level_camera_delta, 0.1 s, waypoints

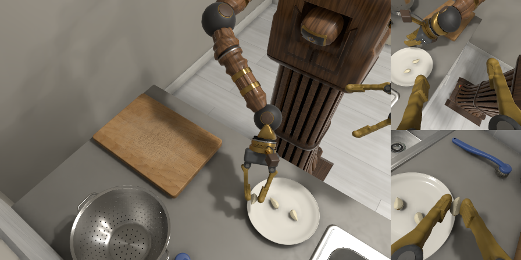R 139 797 373, -16 66 -74, -98 -1 21, 16. L 372 609 505, -75 62 25, -2 -39 92, 100. Camera 1796, -2 80 60, 100 2 0

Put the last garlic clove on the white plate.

R553532472500488500496 L500500500499499500500
